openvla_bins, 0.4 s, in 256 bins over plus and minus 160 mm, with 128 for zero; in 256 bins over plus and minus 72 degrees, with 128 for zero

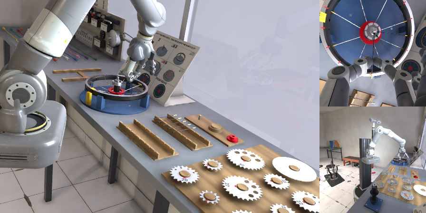R -112 -122 1370, -30 74 60, 53 -39 75, 0, tips 0 -12 176, 30 106 171, 0 9 179, -30 105 171. Base. Camera 552, 15 -91 -38

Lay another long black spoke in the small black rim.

122 148 141 135 128 142 0 128 128 128 128 128 128 128 128 128 128 128 128 128 128 128
